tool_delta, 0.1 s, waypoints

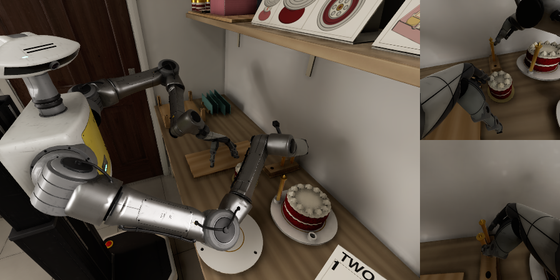R 332 553 710, -3 72 69, 100 0 4, 24, tips 14 23 134, 16 79 135, 7 47 80, -11 43 71. L 50 587 675, 20 91 -36, -85 -2 -53, 104, tips 9 10 133, 24 -113 135, 7 -113 136, -11 -113 131. Base. Camera 709, -1 58 82, 100 2 0

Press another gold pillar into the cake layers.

R500499533500500501494t501504500i500496500m499500500r500500499 L500500500500500500500t500500500i500499500m500500500r500500500 B500499499
